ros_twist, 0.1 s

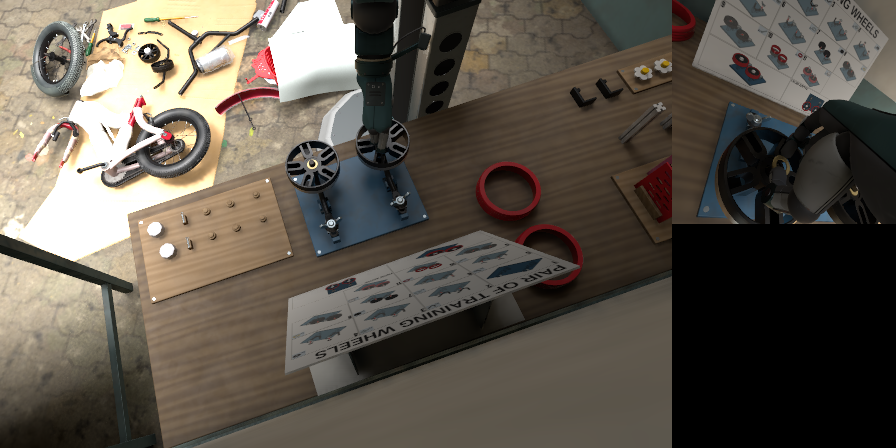R 201 406 115, -6 3 -100, 45 90 0, 7, tips 18 31 107, 18 61 108, 6 44 63. Base. Camera 386 806 825, -5 -34 -94, -94 33 -7

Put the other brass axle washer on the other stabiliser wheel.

twist: {linear: {x: -0.004, y: -0.001, z: -0.011}, angular: {x: 0.00, y: -0.20, z: 0.28}}
gripper: {position: 0.000}
thumb: {thumb_x: 0.000, thumb_y: 0.000, thumb_z: 0.000}
index: {index_x: 0.000, index_y: 0.000, index_z: 0.000}
middle: {middle_x: 0.000, middle_y: 0.000, middle_z: 0.000}
cmd_vel: {linear: {x: 0.000, y: 0.000}, angular: {z: 0.00}}
